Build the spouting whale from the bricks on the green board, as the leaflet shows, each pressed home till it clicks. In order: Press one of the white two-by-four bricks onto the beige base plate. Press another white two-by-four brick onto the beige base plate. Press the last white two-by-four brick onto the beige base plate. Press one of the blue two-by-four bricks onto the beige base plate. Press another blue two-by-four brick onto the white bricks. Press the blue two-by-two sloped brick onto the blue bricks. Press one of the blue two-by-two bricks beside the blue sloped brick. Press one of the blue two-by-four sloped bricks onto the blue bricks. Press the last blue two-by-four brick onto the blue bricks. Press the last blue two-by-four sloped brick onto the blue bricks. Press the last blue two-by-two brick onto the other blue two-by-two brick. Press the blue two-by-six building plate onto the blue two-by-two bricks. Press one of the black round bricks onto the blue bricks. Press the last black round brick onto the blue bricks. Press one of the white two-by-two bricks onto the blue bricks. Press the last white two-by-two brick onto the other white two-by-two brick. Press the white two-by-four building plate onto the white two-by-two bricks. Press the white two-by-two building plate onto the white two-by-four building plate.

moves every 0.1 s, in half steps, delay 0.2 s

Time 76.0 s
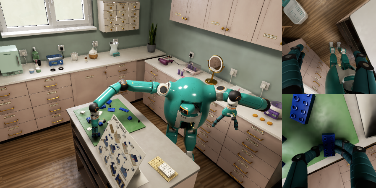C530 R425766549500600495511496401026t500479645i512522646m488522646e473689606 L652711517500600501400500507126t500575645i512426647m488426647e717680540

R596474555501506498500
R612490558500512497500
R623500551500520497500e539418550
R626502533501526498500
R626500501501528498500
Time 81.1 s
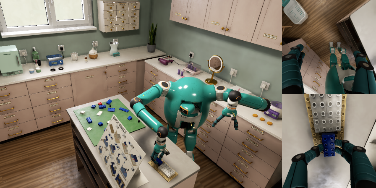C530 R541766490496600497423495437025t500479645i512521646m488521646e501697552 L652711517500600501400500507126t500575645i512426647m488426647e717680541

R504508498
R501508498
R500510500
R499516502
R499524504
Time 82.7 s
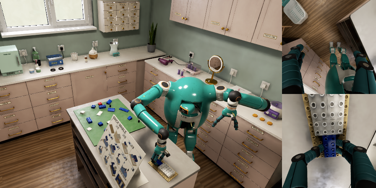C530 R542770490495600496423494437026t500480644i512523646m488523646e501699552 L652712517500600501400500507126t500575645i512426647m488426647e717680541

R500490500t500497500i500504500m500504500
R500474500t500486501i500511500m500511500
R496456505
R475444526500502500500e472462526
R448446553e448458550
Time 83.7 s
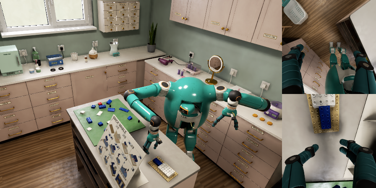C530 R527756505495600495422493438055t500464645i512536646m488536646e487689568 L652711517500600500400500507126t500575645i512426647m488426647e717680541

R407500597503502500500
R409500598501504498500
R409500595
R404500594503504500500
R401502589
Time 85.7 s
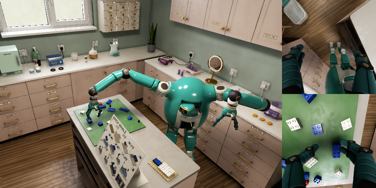C530 R412756590497600497415496448055t500464645i512536646m488536646e476673624 L652711517500600500400500507126t500575645i512426647m488426647e717680541

R478518510
R492514503
hold
R499500502
hold
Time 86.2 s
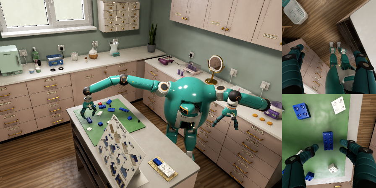C530 R402760595496600498415496448055t500464645i512536646m488536646e474681614 L652711517500600501400500507126t500575645i512426647m488426647e717680541

hold
R497524500t500507500i500493500m500493500
R496546502t500511500i500488500m500488500
R497544500t500512500m500488500
R499528502t500511500i500488500m500488500
R502514501t500502500i500499500m500499500
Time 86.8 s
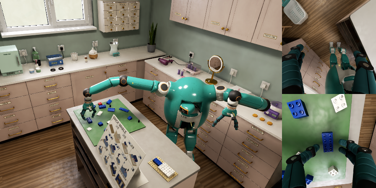C530 R401765595496600498415496448046t500468645i512531646m488531647e473684612 L652711517500600501400500507126t500575645i512426647m488426647e717680541

Rt500506499i500495499m500495499
Rt500514495i500489497m500489497
Rt500523491i500482494m500481494
Rt500522491i500482494m500482494
Rt500523490i500481493m500481493
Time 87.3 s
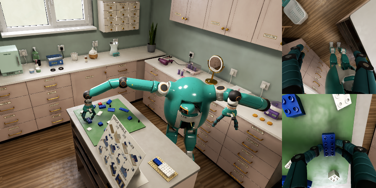C530 R401769595496600498415495448029t500477645i512523646m488523646e473686611 L652711517500600501400500507126t500575645i512426647m488426647e717680541

hold
Ri500482494
R500496500
R500478500
R506460500
R531456504
R559464506
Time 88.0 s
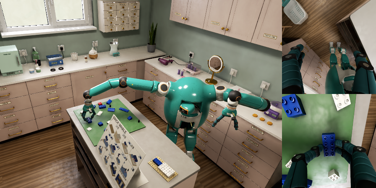C530 R401767595496600498415495448026t500479644i512522646m488521646e473685612 L652711517500600501400500507126t500575645i512426647m488426647e717680541

R576472508
R593484509
R607494508e540440567
R621498507500498497500e545442558
R628500503500496497500
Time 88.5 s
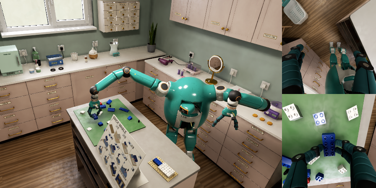C530 R417758597495600498415495448026t500479644i512522646m488521646e479669631 L652711517500600501400500507126t500575645i512426647m488426647e717680541

R631500487500496497500
R628500472
R620502451500498497500
R610502432500496497500
R596500417
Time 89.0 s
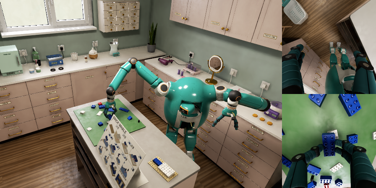C530 R450758595495600497416495446026t500479644i512522646m488521646e491655642 L652711517500600501400500507126t500575645i512426647m488426647e717680541

R587500406501498498500
R583502400501496498500e460534452
R578502398
R577500397498498499500
R578500398498498499500
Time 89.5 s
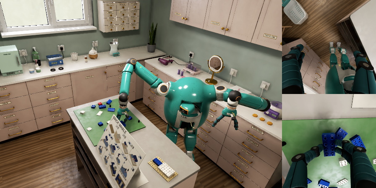C530 R474758574496600498417495444025t500479644i512522646m488521646e487656633 L652711517500600501400500507126t500575645i512426647m488426647e717680541

R580500397500496500500
R578500396500496500500
R578500396
R578500396498498499500
R580500397498496499500e512578383
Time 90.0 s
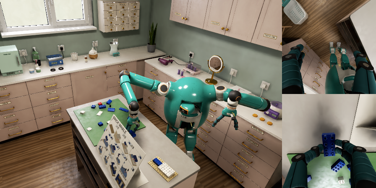C530 R495758546496600498419496441026t500479644i512522646m488521646e475676612 L652711517500600501400500507126t500575645i512426647m488426647e717680541

R580500397500496500500
R580498397499496502500
R578500398
R578500398500498500500
R580500397500496500500
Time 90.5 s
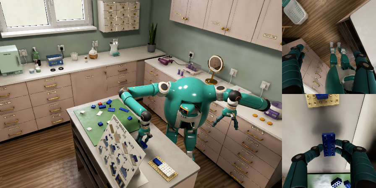C530 R518757515497600498421496439025t500479644i512522646m488521646e480697580 L652711517500600501400500507126t500575645i512426647m488426647e717680541

R578500396
R575500399497496500500
R568502410
R556506427
R540510448499498502500
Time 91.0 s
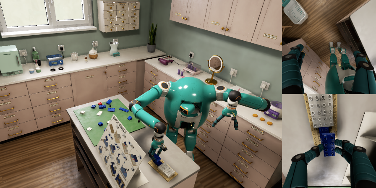C530 R539757487497600498422497437025t500479644i512522646m488521646e501704552 L652711517500600501400500507126t500575645i512426647m488426647e717680541

R525512466
R510514482
R504514493e504500498
R501512498
R500508500
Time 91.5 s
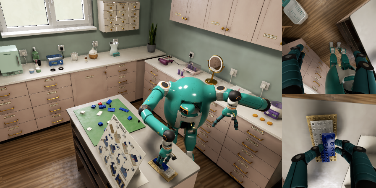C530 R549760474496600498423496436025t500479644i512522646m488521646e517706542 L652711517500600501400500507126t500575645i512426647m488426647e717680541

hold
hold
hold
hold
hold
hold
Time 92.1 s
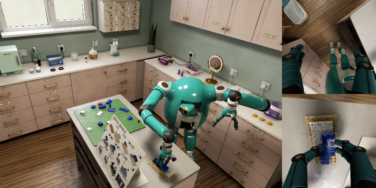C530 R549762474497600497423496436025t500479644i512522646m488521646e516706542 L652711517500600501400500507126t500575645i512426647m488426647e717680541

hold
R500502503497500500500
R499506504
R499506504
R499506502
R500506500
R500510500
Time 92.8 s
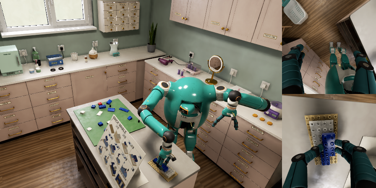C530 R549763475496600496423495436025t500479644i512522646m488521646e515706543 L652711517500600501400500507126t500575645i512426647m488426647e717680541

R500516500502498501500
R499522502
R497530503504500501500
R496536505
R497536503
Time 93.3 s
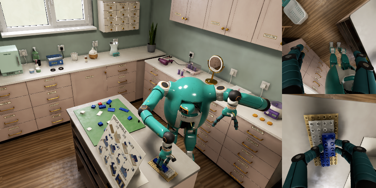C530 R549764475496600496424494436025t500479644i512522646m488522646e516707543 L652711518500600500400500507126t500575645i512426647m488426647e717680541

R496530505
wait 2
R497516500502500501500t500511497i500490498m500490498
R498504499500500500500t500499500i500499500m500499500
R498498499t500499500i500501500m500501500
R500494500t500498500i500503500m500503500
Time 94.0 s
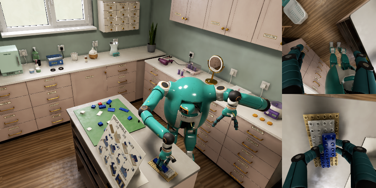C530 R549765475496600497423495436025t500480644i512522646m488522646e516708543 L652712518500600501400500507126t500575645i512426647m488426647e717680540

R500492500t500498500i500504500m500504500
R500488500t500492500i500509500m500508500
R499476502t500481501i500516500m500516500
R495464506500498500500t500475501i500523500m500523500
R474464530500492500500t500475501i500523500m500523500
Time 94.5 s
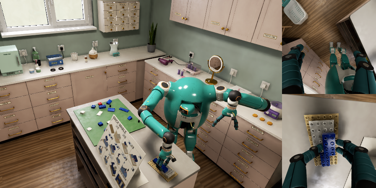C530 R549763475496600497423495436035t500475644i512527646m488527646e516707543 L652711517500600500400500507126t500575645i512426647m488426647e717680541

R449474559500484500500
R427488580501480498500m500509500e405486566
R420496589503478497500e403484580
R416502594501478498500
R417502595503476500500
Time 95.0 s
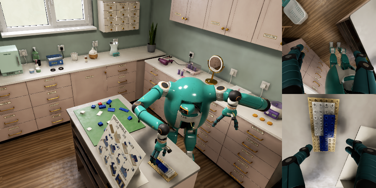C530 R539756486497600496430494429090t500446645i512553647m488553646e502703552 L652711517500600501400500507126t500575645i512426647m488426647e717680541

R418502593504476498500
R417500592504478498500
R417502592503478500500
R418502593503478500500
R418500593501478498500
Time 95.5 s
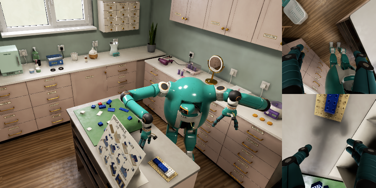C530 R517756511498600496447496415092t500445645i512554647m488554647e480697578 L652711517500600501400500507126t500575645i512426647m488426647e717680541

R417500592501478498500
R418500591503478500500
R418500591503478500500
R417500592501476498500
R420500592501476498500e531428574
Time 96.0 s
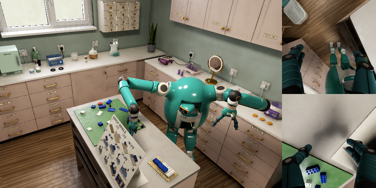C530 R495756536499600497466497406092t500445645i512554647m488554647e474680608 L652711517500600501400500507126t500575645i512426647m488426647e717680541

R420502589503478500500
R425504583503480500500
R442508566502484501500
R461510545500488500500
R475514526
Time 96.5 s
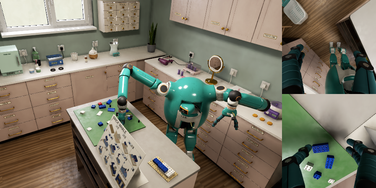C530 R473756561500600498486498401092t500445645i512554647m488554647e482661626 L652711517500600501400500507126t500575645i512426647m488426647e717680541

R487518512
R496514505502498501500
hold
hold
hold
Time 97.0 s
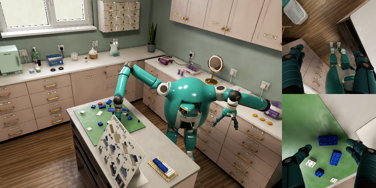C530 R467760568500600498492498400092t500445645i512554647m488554647e484660629 L652711517500600501400500507126t500575645i512426647m488426647e717680541

hold
R501526498t500511500i500492500m500492500
R501548498t500514500i500488500m500488500
R501546498i500488500m500488500
R500526500i500488500m500488500
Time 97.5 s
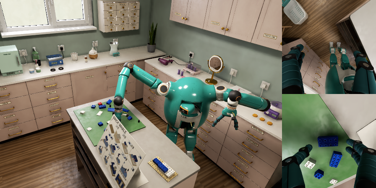C530 R467763568500600499493499400084t500450646i512551647m488551647e483660628 L652711517500600501400500507126t500575645i512426647m488426647e717680541

R500512500i500488500m500488500
Rt500502500i500495500m500495500
R500500500t500503500i500495500m500495500
R500500500500498500500t500505500
Rt500515498i500490498m500489498
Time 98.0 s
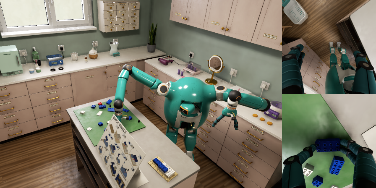C530 R467769567500600499493499400061t500458646i512536647m488537647e481663625 L652711517500600501400500507126t500575645i512426647m488426647e717680541

Rt500524495i500482497m500483497
Rt500526494i500480496m500481496
Rt500527493i500479495m500479495
R500496500
R500478500t500526494
R505458494500498500500i500479496
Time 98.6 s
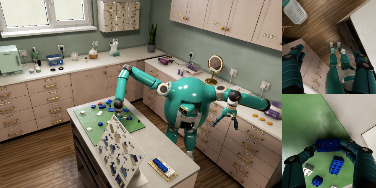C530 R467769568500600499493499400057t500461645i512535646m488535647e481663625 L652711517500600501400500507126t500575645i512426647m488426647e717680541

R531450471500490500500
R559456445500484500500
R580472421500480500500
R592486410501478498500
R596494406501476498500t500525495i500480496m500480496
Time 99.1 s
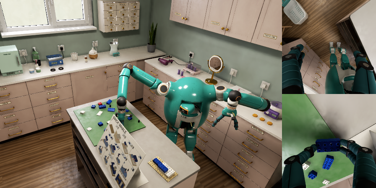C530 R476758559500600498502498400057t500461645i512535647m488535646e482662626 L652711517500600501400500507126t500575645i512426647m488426647e717680541

R596494406500476500500
R596494406500476500500
R593494406500478500500e496582393 Le502500501
R594496404498478499500
R596494406497476500500
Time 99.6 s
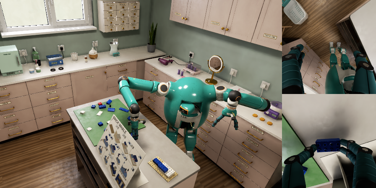C530 R501756534500600499523499403057t500461645i512535647m488535646e474681606 L652711517500600501400500507126t500575645i512426647m488426647e717680541

R596496409500476500500
R594496407500478500500
R596496406499476502500
R596496406499476502500
R594498407498478499500e587512403
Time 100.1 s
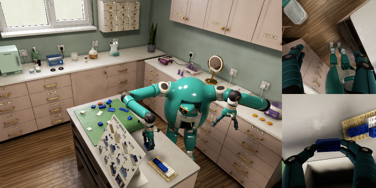C530 R524755511501600499541499409057t500461645i512535647m488535646e483699574 L652711517500600501400500507126t500575645i512426647m488426647e717680541

R594500407498478499500e593506412
R585504418497478500500
R573514431499482502500
R546520453497488500500
R523528477
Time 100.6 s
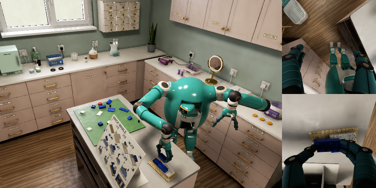C530 R551755484501600500561499421057t500461645i512535647m488535646e507703548 L652711517500600501400500507126t500575645i512426647m488426647e717680540

R505526491498498499500
R500520497
R500514500
R502508501
R500504500
